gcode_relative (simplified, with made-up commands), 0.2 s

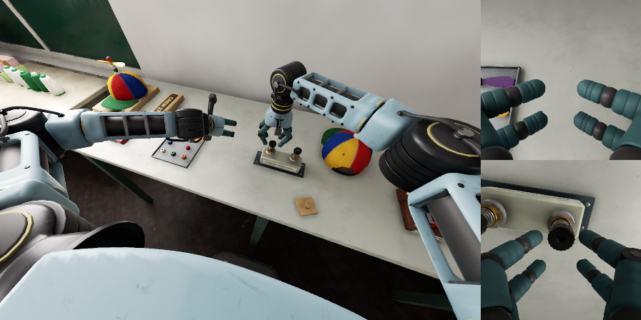R 542 28 111, 0 0 -100, -12 99 0, 36, tips 19 -26 131, 19 26 131, -19 26 131, -19 -25 131. L 540 226 126, 75 -2 -66, -2 -100 1, 26, tips 19 21 109, 19 -21 109, -19 -21 109, -19 21 109. Base. Head 17 54. Camera 124 23 543, 55 17 -81, 30 -96 0

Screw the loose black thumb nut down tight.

T1 G91 G1 X-4.4 Y7.8 Z0.2 A0.0 B0.2 C25.4 S36.0
T2 G91 G1 X0.0 Y0.0 Z0.0 A0.0 B0.0 C0.0 S26.8
